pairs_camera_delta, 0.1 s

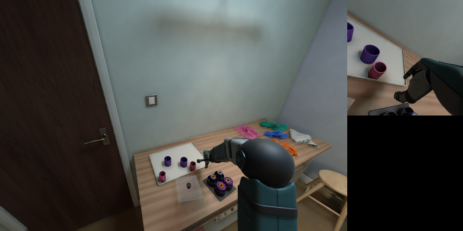R 218 328 795, 1 87 49, 9 -49 86, 27, tips 15 18 124, 15 76 126, 6 44 74. Base. Camera 1530, 0 -90 -44

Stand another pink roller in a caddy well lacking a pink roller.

position x=-47 y=-9 z=+18 rotation rx=-1.5 ry=-4.3 rz=-1.5 grip=-1 thumb thumb_x=+0 thumb_y=-1 thumb_z=+0 index index_x=+0 index_y=+0 index_z=+0 middle middle_x=+0 middle_y=+0 middle_z=+0 | base forward=+0 left=+0 turn_left=+0.0
